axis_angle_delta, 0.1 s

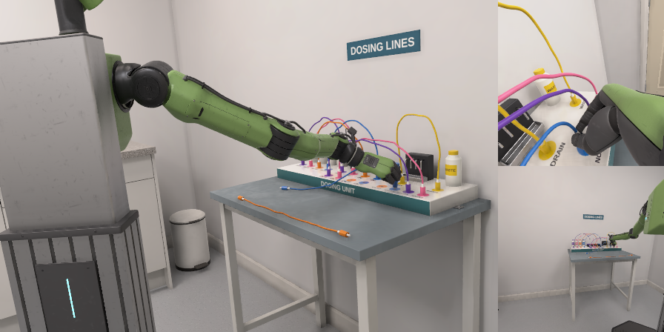R 376 -811 882, 50 -55 -67, -75 -66 -2, 0, tips 16 38 123, 16 56 124, 6 45 68, -10 42 60. Base. Camera -947 -472 1220, 98 9 -19, 7 -99 -9

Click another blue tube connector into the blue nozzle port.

position: -0.3 0.3 -0.5; rotation: 0.30 0.34 -0.89 1.1; gripper: 1.3; thumb: -0.2 -1.2 0.1; index: -0.2 1.0 0.1; middle: 0.0 0.0 0.3; ring: 0.0 -0.1 0.4
base: 0.0 0.0 0.0
